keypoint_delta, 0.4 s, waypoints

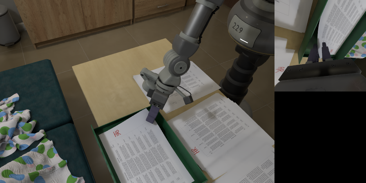R 60 628 431, -31 90 -32, -33 -41 -85, 17. Camera 1438, 1 75 66, 100 -1 0

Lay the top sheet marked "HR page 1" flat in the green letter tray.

R502484502497500503495495496
